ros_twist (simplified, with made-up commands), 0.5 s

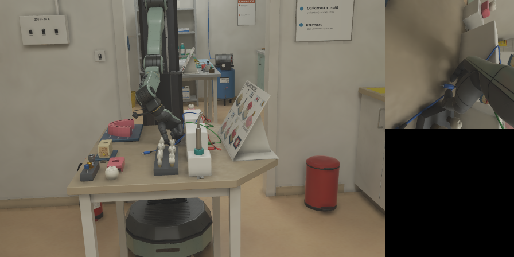R 661 71 12, 45 25 -86, -78 59 -24, 14, tips 22 33 129, 23 79 130, 8 52 90, -13 48 80. Base. Camera 2355 93 550, -96 4 -26, 5 100 -3

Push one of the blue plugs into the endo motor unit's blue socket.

twist: {linear: {x: 0.000, y: 0.000, z: 0.000}, angular: {x: 0.00, y: 0.00, z: 0.00}}
gripper: {position: 0.004}
thumb: {thumb_x: -0.002, thumb_y: 0.012, thumb_z: 0.000}
index: {index_x: 0.002, index_y: -0.018, index_z: 0.000}
middle: {middle_x: 0.000, middle_y: 0.000, middle_z: 0.000}
ring: {ring_x: 0.000, ring_y: 0.000, ring_z: 0.000}
cmd_vel: {linear: {x: 0.000, y: 0.000}, angular: {z: 0.000}}
